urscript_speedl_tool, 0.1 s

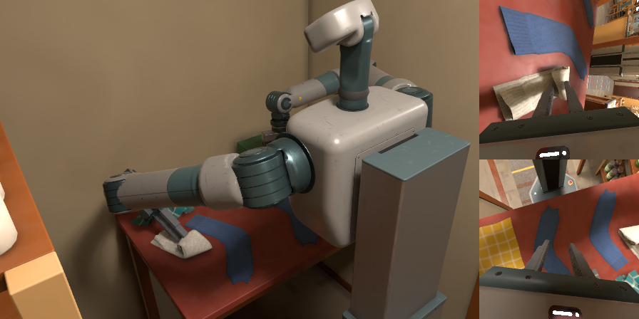R 98 788 1219, 3 98 -21, -99 0 -16, 51. L -267 930 1109, 65 65 -39, 56 -76 -33, 28. Base. Camera 980, -4 50 86, 100 7 0

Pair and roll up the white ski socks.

speedl(in_tool([0.000, 0.000, 0.000, 0.00, 0.00, 0.00]), a=5) # right
rq_move(153) # right
speedl(in_tool([0.000, 0.005, -0.047, 0.32, 0.01, 0.01]), a=5) # left
rq_move(198) # left
set_base([0.000, 0.000, 0.00])
